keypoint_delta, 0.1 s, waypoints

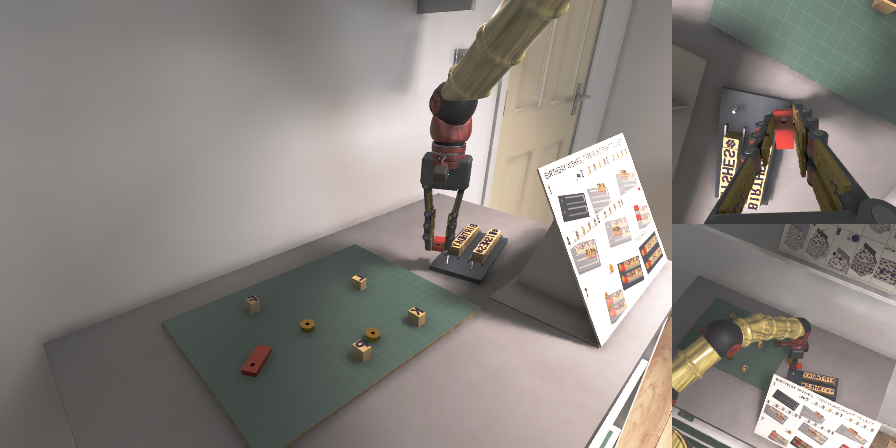R 214 373 763, 0 100 0, -94 0 34, 24. Base. Camera 445, 0 40 91, 100 1 0

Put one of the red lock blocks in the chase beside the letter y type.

R521507500490500494510500505 B501500500
